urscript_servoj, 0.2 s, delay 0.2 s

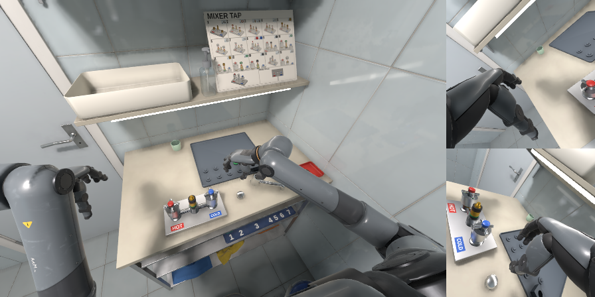R joints 6 51 -19 127 51 -59 2, 516 -179 168, 9 10 -99, 75 64 13, 50, tips 17 13 123, 27 80 124, 6 80 125, -13 40 67. L joints 11 8 2 138 7 -112 7, 468 267 272, 0 0 -100, -100 0 0, 96, tips 17 13 122, 29 -106 123, 6 -107 125, -18 -107 121. Torso joints 761. Base. Camera 130 -22 682, 71 -19 -68, -26 -96 0
servoj([0.1062, 0.8942, -0.3367, 2.2133, 0.8953, -1.0367, 0.0414]) # right
rq_move(121) # right
set_thumb([0.017, 0.013, 0.123]) # right
set_index([0.027, 0.080, 0.124]) # right
set_middle([0.006, 0.080, 0.125]) # right
set_ring([-0.013, 0.040, 0.067]) # right
servoj([0.1860, 0.1363, 0.0293, 2.4151, 0.1157, -1.9478, 0.1256]) # left
rq_move(0) # left
set_thumb([0.017, 0.013, 0.122]) # left
set_index([0.029, -0.106, 0.123]) # left
set_middle([0.006, -0.107, 0.125]) # left
set_ring([-0.018, -0.107, 0.121]) # left
set_torso([0.761])
set_base([0.000, 0.000, 0.0000])

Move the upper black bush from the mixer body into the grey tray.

servoj([0.2352, 0.6632, -0.6306, 2.2656, 0.3851, -1.2926, 0.5168]) # right
set_index([0.027, 0.081, 0.124]) # right
set_middle([0.006, 0.080, 0.124]) # right
set_ring([-0.013, 0.041, 0.066]) # right
servoj([0.1856, 0.1360, 0.0307, 2.4150, 0.1167, -1.9470, 0.1250]) # left
